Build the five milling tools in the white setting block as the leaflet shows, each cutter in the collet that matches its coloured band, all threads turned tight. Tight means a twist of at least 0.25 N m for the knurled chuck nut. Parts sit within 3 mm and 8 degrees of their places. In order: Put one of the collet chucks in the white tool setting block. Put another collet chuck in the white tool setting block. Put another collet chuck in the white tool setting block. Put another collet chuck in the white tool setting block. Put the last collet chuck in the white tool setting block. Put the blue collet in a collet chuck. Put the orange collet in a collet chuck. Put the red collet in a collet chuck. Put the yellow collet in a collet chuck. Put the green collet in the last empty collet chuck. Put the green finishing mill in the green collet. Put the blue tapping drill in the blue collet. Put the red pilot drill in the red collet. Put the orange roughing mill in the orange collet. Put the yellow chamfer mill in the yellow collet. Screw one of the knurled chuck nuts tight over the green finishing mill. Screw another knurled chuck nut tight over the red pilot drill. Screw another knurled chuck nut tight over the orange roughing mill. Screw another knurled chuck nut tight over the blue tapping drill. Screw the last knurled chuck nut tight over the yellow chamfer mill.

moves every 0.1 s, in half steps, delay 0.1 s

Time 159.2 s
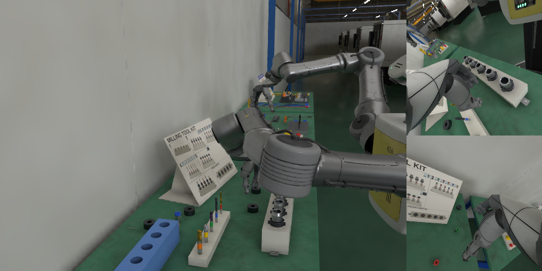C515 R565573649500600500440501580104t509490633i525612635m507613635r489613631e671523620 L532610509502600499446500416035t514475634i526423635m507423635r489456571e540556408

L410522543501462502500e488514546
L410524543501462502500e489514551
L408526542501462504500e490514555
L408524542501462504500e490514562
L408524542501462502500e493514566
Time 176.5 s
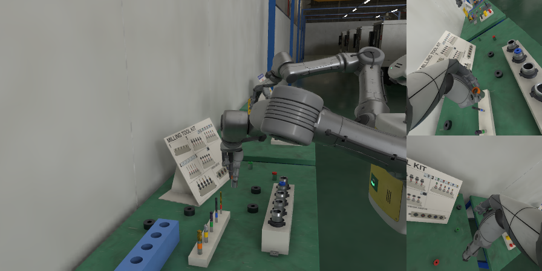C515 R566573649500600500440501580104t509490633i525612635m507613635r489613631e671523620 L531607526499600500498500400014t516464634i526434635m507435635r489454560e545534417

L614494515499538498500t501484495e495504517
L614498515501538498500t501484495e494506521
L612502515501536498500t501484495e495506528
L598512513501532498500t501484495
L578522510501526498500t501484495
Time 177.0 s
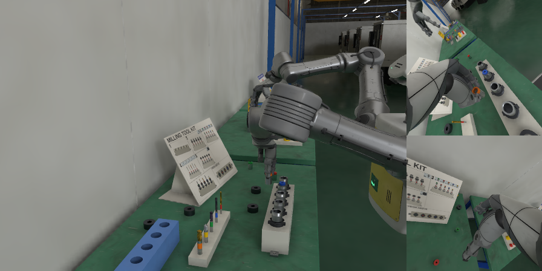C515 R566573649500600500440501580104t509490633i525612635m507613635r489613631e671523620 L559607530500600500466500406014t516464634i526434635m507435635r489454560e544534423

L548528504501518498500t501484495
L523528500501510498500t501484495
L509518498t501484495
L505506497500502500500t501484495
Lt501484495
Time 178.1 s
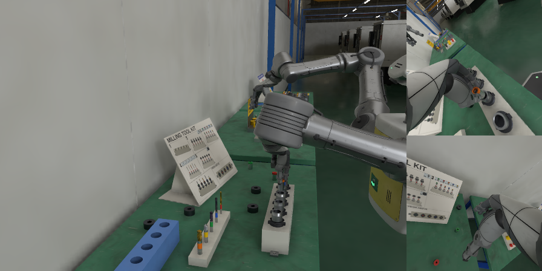C515 R566573649500600500440501580104t509490633i525612635m507613635r489613631e671523620 L565613532500600500457501410014t516464634i526434635m507435635r489454560e542539426

L502510499504500499500t501485495
L503510497504500499500t501484495
L503510497t501484495
L502510499t501485495
L502510499t501485495
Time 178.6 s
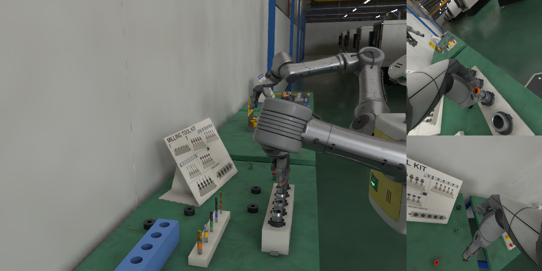C515 R566573649500600500440500580104t509490633i525612635m507613635r489613631e671523620 L565616532501600503457503410014t516464634i526434635m507435635r489454560e542541425

L502508499t501485495
L503508497t501484495e500500506
L503510497t501485495
L502510499t501485495
L501508498t501485495
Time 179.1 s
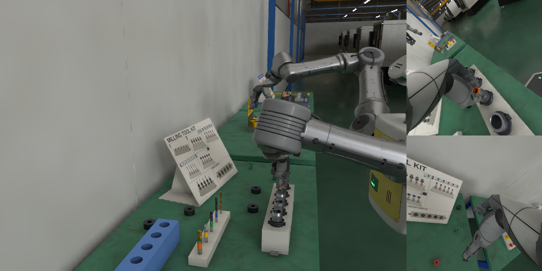C515 R566573649500600500440500580104t509490633i525612635m507613635r489613631e671523620 L565619532501600503457503410014t516464634i526434635m507435635r489454560e541542426

L501508498t501485495
L503510497t501485495
L503510497t501485495
L502508499t501485495
L502506499t501485495
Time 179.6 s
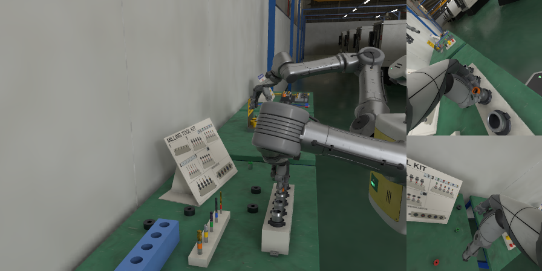C515 R566573649500600500440500580104t509490633i525612635m507613635r489613631e671523620 L565622532501600503457503410014t516464634i526435635m507435635r489454560e541543426

Lt501485495
Lt501484495m499508497
Lt501484495
L502498499t501484495
Lt500484495
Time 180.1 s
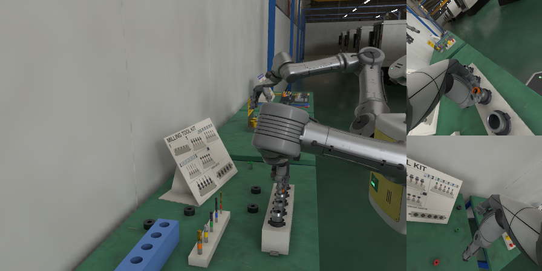C515 R566573649500600500440500580104t509490633i525612635m507613635r489613631e671523620 L565622532501600503457503410014t516464634i525435635m506435635r489454560e541543426

Lt500484495
Lt500484495
Lt500484495
Lt500492498i499503499m500504499
Lt500501500i500501500m500501500
Li500499500m500499500
hold
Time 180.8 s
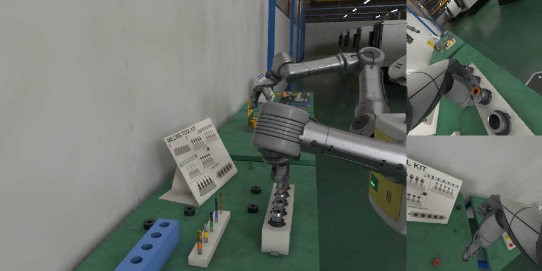C515 R566573649500600500440500580104t509490633i525612635m507613635r489613631e671523620 L565622532501600503457503410016t516467634i525434635m506435635r489454560e541543426

Lt500500499i500498500m500498500
hold
Lt499504500i500495500m500494500r500500501
Lt499507500i500493500m500490500r500502505
Lt499506500r500501506
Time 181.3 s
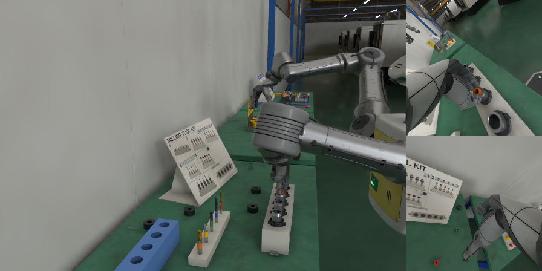C515 R566573649500600500440501580104t509490633i525612635m507613635r489613631e671523620 L565622532501600503457503410025t515470634i525429635m506428635r489454562e541543426

Lm500496500r500501506
Lt500501500r500501506
Lm500501500r500501505
L503490497
L501476496
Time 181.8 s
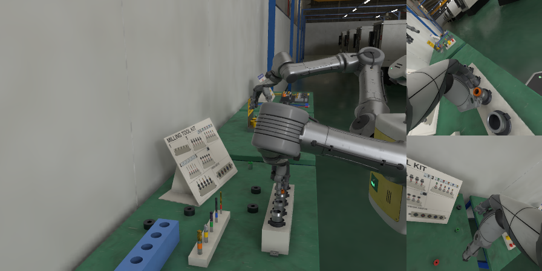C515 R566573649500600500440501580104t509490633i525612635m507613635r489613631e671523620 L565621532501600503457503410032t515474634i526426635m506425635r489456571e541543426

L501462498
L502452499
L503454497
L503464497
L502476499
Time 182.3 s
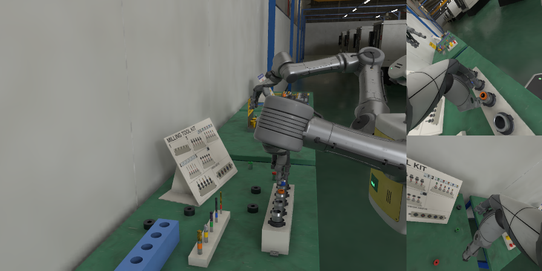C515 R566573649500600500440500580104t509490633i525612635m507613635r489613631e671523620 L565611532501600503457503410032t515474634i526426635m506425635r489456571e542539424

hold
hold
hold
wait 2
B499496501
B496489503
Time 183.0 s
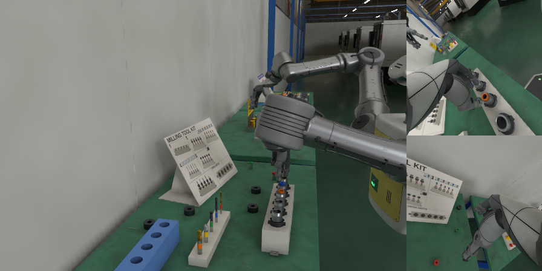C515 R566573649500600500440500580104t509490633i525612635m507613635r489613631e671523620 L565610532501600503457503410032t515474634i526426635m506425635r489456571e543539424

B494480505
L505498503 B491471507
B489464509
B487457511
B486451513
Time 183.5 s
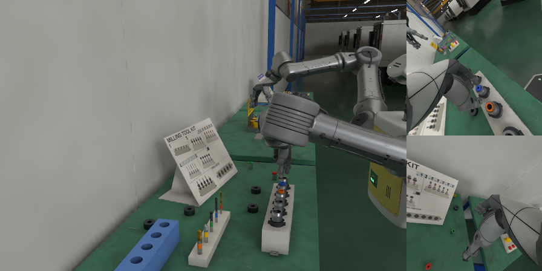C515 R567573660500600500438500579104t509490633i525612635m507613635r489613631e674523636 L569610543501600503459503409032t515474634i526426635m506425635r489456571e551539437

B484446514
B483442515
B482439516
B481437517
B481436517
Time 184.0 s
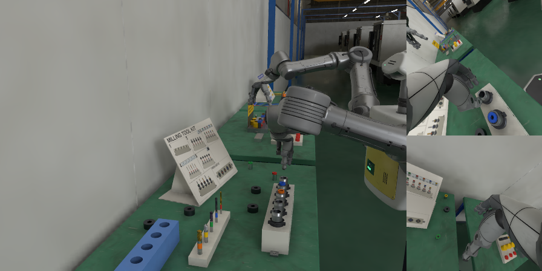C515 R568573684500600500434501575104t509490633i525612635m507613635r489613631e676523667 L577610567501600503465503407032t515474634i526426635m506425635r489456571e565539460

B481436516
B482438516
B482440515
B484444514
B485449513
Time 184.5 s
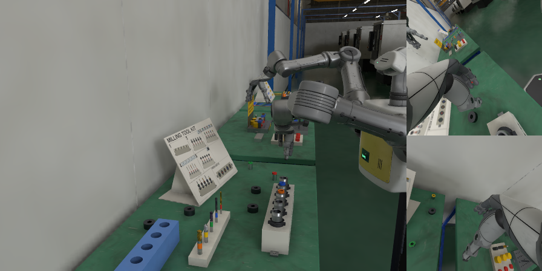C515 R569573710500600500430501571104t509490633i525612635m507613635r489613631e677523699 L584610595501600503470503405032t515474634i526426635m506425635r489456571e578539486

B487456512
B488462510
B490469508
B493477506
B496485504
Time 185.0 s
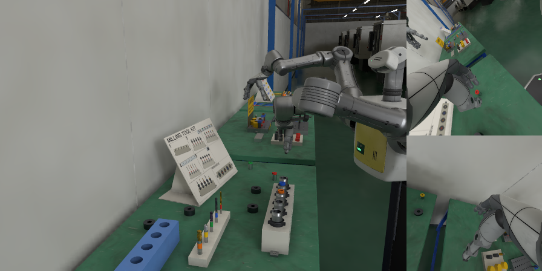C515 R568573727500600500427501569104t509490633i525612635m507613635r489613631e677523718 L588610612501600503474503404032t515474634i526426635m506425635r489456571e585539502

hold
hold
hold
hold
hold
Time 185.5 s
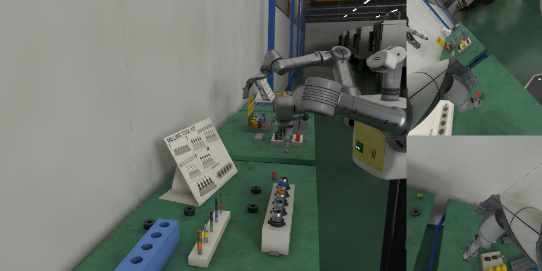C515 R568573728500600500427500568104t509490633i525612635m507613635r489613631e677523719 L588610613501600504474504403032t515474634i526426635m506425635r489456571e586539503

hold
hold
hold
hold
L498508506500502500500t500502500i500498500m501498500
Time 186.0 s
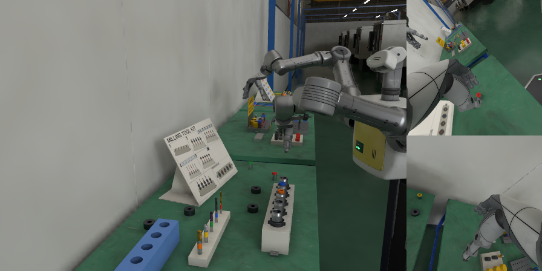C515 R568573729500600500427501568104t509490633i525612635m507613635r489613631e677523719 L588610614501600503474503403032t515474634i526426635m506425635r489456571e586539503

L495520517500504500500
L489538536498508501500
L481556549498510501500
L474570559498512501500e473566573
L473576563499514502500e477572581
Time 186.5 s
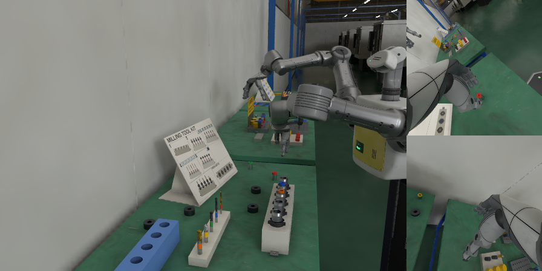C515 R568573729500600500427500568104t509490633i525612635m507613635r489613631e677523719 L585620622501600501468502405036t514475634i526424635m507423635r489456571e580550516

L477578556499514502500e483574574
L485576544499514502500e489572559
L492560523499510502500e494554538
L498542508e498530522
L500520500501502502500e500512508
